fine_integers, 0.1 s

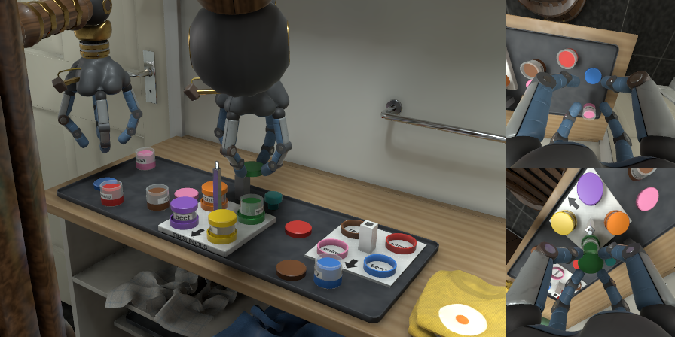R 554 -16 137, 0 0 -100, 100 -9 0, 46, tips 0 -33 178, 33 0 178, 0 33 178, -32 0 177. L 540 348 122, 0 0 -100, -74 67 0, 61, tips 0 40 179, 41 0 179, 0 -40 179, -40 0 178. Base. Camera -342 -539 571, 80 46 -39, 50 -86 1
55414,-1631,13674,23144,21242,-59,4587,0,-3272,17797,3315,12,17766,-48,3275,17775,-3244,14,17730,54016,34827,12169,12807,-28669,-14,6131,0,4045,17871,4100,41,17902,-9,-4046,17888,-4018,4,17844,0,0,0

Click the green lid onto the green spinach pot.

55385,-1587,13227,23052,21161,-75,3100,0,-2653,17565,2370,-8,17406,52,2379,17369,-2435,55,17421,53996,34832,12174,12807,-28668,-8,6095,0,4053,17869,4113,41,17897,-8,-4058,17883,-4029,3,17839,3,5,-1
